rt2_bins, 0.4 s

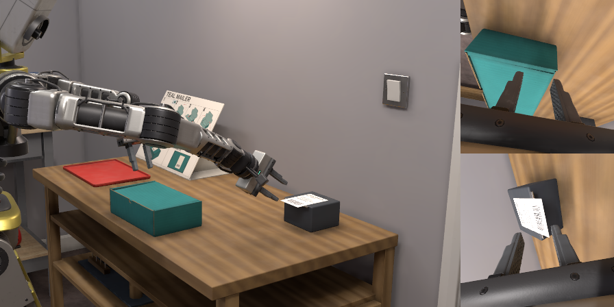R 702 -220 923, 80 11 -59, -58 -9 -81, 40. L 444 169 925, 8 -41 -91, 98 18 0, 41. Base. Camera -173 -1682 1423, 43 87 -23, 90 -44 1

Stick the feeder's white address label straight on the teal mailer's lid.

0 149 130 112 128 128 128 161 128 128 128 128 128 128 161 128 128 128
